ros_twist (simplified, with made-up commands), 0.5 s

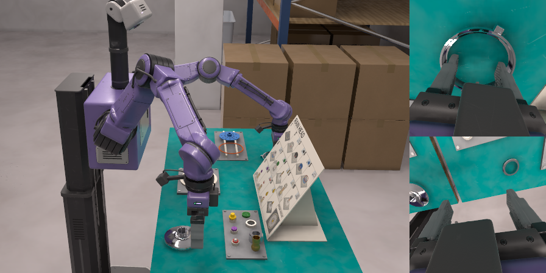R 355 -624 243, 0 0 -100, 0 -100 0, 94. L 648 236 17, 0 0 -100, 0 -100 0, 64. Base. Camera 394 -1590 937, -3 91 -42, 100 4 2

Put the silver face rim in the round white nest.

right_twist: {linear: {x: 0.000, y: 0.000, z: 0.000}, angular: {x: 0.00, y: 0.00, z: 0.00}}
right_gripper: {position: 0.094}
left_twist: {linear: {x: -0.002, y: -0.001, z: 0.023}, angular: {x: 0.00, y: 0.00, z: -0.01}}
left_gripper: {position: 0.093}
cmd_vel: {linear: {x: 0.000, y: 0.000}, angular: {z: 0.000}}
